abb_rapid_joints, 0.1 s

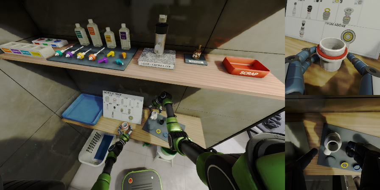R joints 4 25 72 40 -88 102, 634 -190 122, 0 1 -100, -25 -97 -1, 77, tips 0 -47 145, 12 47 147, -12 47 147. L joints -6 -10 67 115 -40 -31, 539 116 29, 97 -3 -23, -3 -100 0, 74, tips 0 46 145, 12 -45 147, -12 -45 147. Torso joints 808. Base. Camera 113 -9 934, 68 -7 -73, -11 -99 0
T_ROB_R: MoveAbsJ [4.2,24.7,71.8,39.6,-88.3,102.3], vmax, fine, tool0;
T_ROB_R: g_MoveTo 76.9;
T_ROB_R: Set_thumb [0.0,-47.5,145.3];
T_ROB_R: Set_index [11.5,46.5,146.7];
T_ROB_R: Set_middle [-11.5,46.6,147.1];
T_ROB_L: MoveAbsJ [-6.3,-9.7,67.5,115.4,-40.3,-30.7], vmax, fine, tool0;
T_ROB_L: g_MoveTo 73.9;
T_ROB_L: Set_thumb [0.0,46.1,145.3];
T_ROB_L: Set_index [11.5,-44.9,146.7];
T_ROB_L: Set_middle [-11.5,-44.9,146.7];
Set_torso [808.2];
Set_base [0.0,0.0,0.0];

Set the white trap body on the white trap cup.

T_ROB_R: MoveAbsJ [4.1,24.8,69.3,39.6,-86.4,100.9], vmax, fine, tool0;
T_ROB_R: g_MoveTo 56.7;
T_ROB_R: Set_thumb [0.0,-35.5,145.3];
T_ROB_R: Set_index [11.5,34.5,146.7];
T_ROB_R: Set_middle [-11.5,35.6,146.1];
T_ROB_L: g_MoveTo 74.5;
T_ROB_L: Set_thumb [0.0,46.4,145.3];
T_ROB_L: Set_index [11.5,-45.3,146.7];
T_ROB_L: Set_middle [-11.5,-45.3,146.7];
Set_base [0.0,-0.1,0.0];
